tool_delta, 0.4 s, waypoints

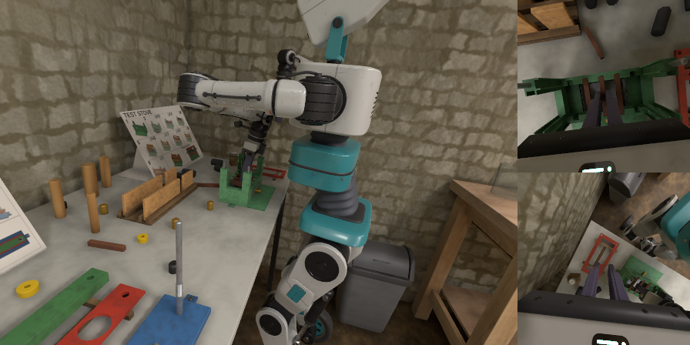R 106 157 1156, 0 100 0, 13 0 -99, 20. L -23 368 925, -20 98 5, 24 0 97, 11. Base. Camera 430, 4 34 94, 99 -10 0

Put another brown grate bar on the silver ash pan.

L500500500500500500515 B500500500
